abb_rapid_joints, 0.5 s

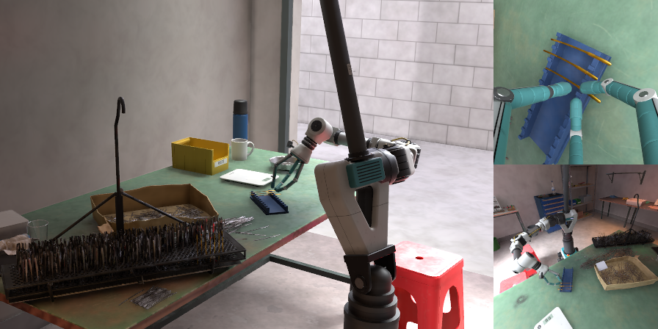R joints 85 65 -62 78 -71 72 -51, 720 -304 54, 28 53 -80, -44 -67 -60, 13, tips 0 -13 200, 11 6 200, -11 7 199. Torso joints 133. Base. Camera -1055 1460 843, 71 -65 -27, -67 -74 1
MoveAbsJ [85.3,65.3,-62.4,78.1,-71.3,71.9,-51.3], vmax, fine, tool0;
g_MoveTo 12.9;
Set_thumb [0.0,-12.9,199.9];
Set_index [11.4,6.4,200.0];
Set_middle [-10.7,6.6,199.4];
Set_torso [133.5];
Set_base [0.0,0.0,0.0];

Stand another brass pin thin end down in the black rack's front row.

MoveAbsJ [74.3,67.5,-57.9,75.0,-57.5,66.6,-71.5], vmax, fine, tool0;
Set_index [11.0,6.0,200.1];
Set_middle [-10.8,6.7,199.4];
Set_base [-0.1,0.0,0.0];
